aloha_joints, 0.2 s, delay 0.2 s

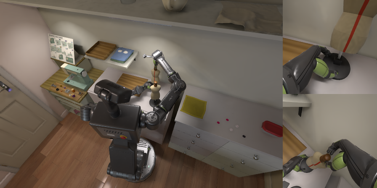R joints 93 32 -70 76 63 -84 40, 632 -180 318, -1 0 -100, 100 1 -1, 29, tips 14 25 124, 24 69 125, 6 69 126, -10 40 66, -22 39 59. L joints 47 -1 -66 58 -1 -33 107, 617 -148 24, 25 -70 -67, -96 -26 -10, 61, tips 21 -10 125, 23 -86 125, 9 -86 124, -9 -41 65, -21 -40 58. Torso joints 479. Base. Camera -318 -268 1147, 58 16 -80, 17 -98 -7
[0.822, -0.024, -1.152, 1.015, -0.020, -0.581, 1.874, 0.64, 0.021, -0.010, 0.125, 0.023, -0.086, 0.125, 0.009, -0.086, 0.124, -0.009, -0.041, 0.065, -0.021, -0.040, 0.058, 1.624, 0.556, -1.223, 1.330, 1.092, -1.465, 0.705, 0.30, 0.014, 0.025, 0.124, 0.024, 0.069, 0.125, 0.006, 0.069, 0.126, -0.010, 0.040, 0.066, -0.022, 0.039, 0.059, 0.479, 0.000, 0.000, 0.000]

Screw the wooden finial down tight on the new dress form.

[0.819, -0.030, -1.156, 0.994, -0.015, -0.586, 1.870, 0.66, 0.015, -0.008, 0.125, 0.023, -0.086, 0.125, 0.006, -0.087, 0.125, -0.009, -0.041, 0.065, -0.021, -0.040, 0.057, 1.628, 0.551, -1.222, 1.332, 1.089, -1.476, 0.719, 0.22, 0.015, 0.026, 0.124, 0.023, 0.066, 0.125, 0.006, 0.061, 0.125, -0.010, 0.040, 0.066, -0.022, 0.039, 0.059, 0.479, 0.000, 0.000, 0.000]
